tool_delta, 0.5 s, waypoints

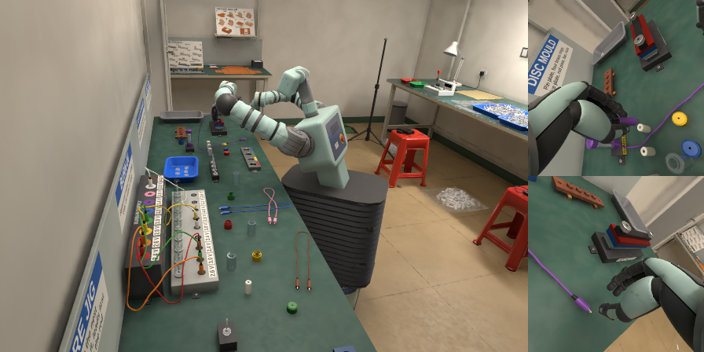R -78 666 1942, -3 100 -3, -69 0 72, 21, tips 13 22 105, 20 56 105, 6 56 105. L -217 588 1794, -5 100 -7, 65 -2 -76, 6, tips 12 -30 104, 20 -48 105, 6 -48 105. Base. Camera 747, 2 45 89, 100 -5 0

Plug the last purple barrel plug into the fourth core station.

R510502561499492504501t500500500i500501500 L499500501500500500494t501491497i500505498m500505498 B500500500
